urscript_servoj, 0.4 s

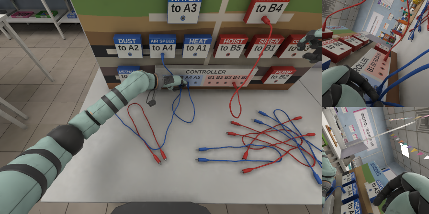R joints 6 88 28 110 -51 59 97, 459 -311 332, 52 44 -73, 15 80 58, 7, tips 14 25 91, 15 53 92, 5 36 62. L joints 62 19 -39 72 94 -42 -45, 610 -91 70, 36 -46 -81, -10 84 -53, 0, tips 15 -31 90, 16 -44 91, 6 -38 52. Torso joints 178. Base. Head 0 41. Camera 178 -3 506, 60 0 -80, 0 -100 0
servoj([0.1040, 1.5412, 0.4863, 1.9156, -0.8846, 1.0232, 1.6846]) # right
rq_move(233) # right
set_thumb([0.014, 0.025, 0.091]) # right
set_index([0.015, 0.053, 0.092]) # right
set_middle([0.005, 0.036, 0.062]) # right
servoj([1.0756, 0.3394, -0.6785, 1.2641, 1.6394, -0.7321, -0.7885]) # left
rq_move(255) # left
set_thumb([0.015, -0.031, 0.090]) # left
set_index([0.016, -0.044, 0.091]) # left
set_middle([0.006, -0.038, 0.052]) # left
set_torso([0.178])
set_base([0.000, 0.000, 0.0000])
set_head([-0.0010, 0.7214])

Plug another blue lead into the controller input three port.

servoj([0.0976, 1.5387, 0.4978, 1.9196, -0.8875, 1.0246, 1.6888]) # right
set_middle([0.005, 0.036, 0.063]) # right
servoj([1.0666, 0.3554, -0.6934, 1.3159, 1.5860, -0.7192, -0.7191]) # left
set_thumb([0.017, -0.043, 0.084]) # left
set_index([0.018, -0.033, 0.085]) # left
set_middle([0.006, -0.038, 0.053]) # left
set_base([0.001, 0.000, 0.0006])
set_head([0.0019, 0.7212])
